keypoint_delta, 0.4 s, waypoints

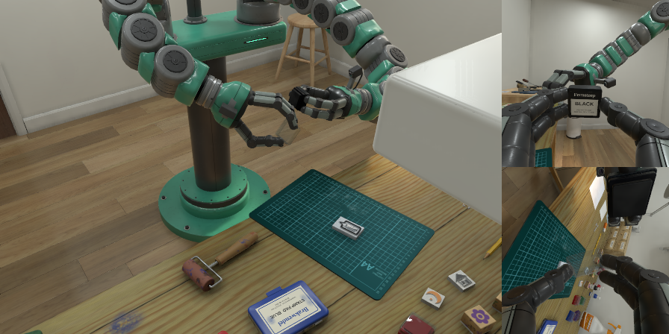R 60 421 685, 87 47 -11, 48 -88 5, 31, tips 0 -23 144, 12 26 147, -12 25 147. L 104 396 771, -86 -27 -44, -45 -1 89, 34, tips 0 24 144, 12 -26 146, -12 -26 146. Camera 579, -1 60 80, 100 1 0

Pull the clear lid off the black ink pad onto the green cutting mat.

R548520462445535467429601471t500528489i500472489m500472488 L501497499504504495489503519t500470486i500524492m500524492
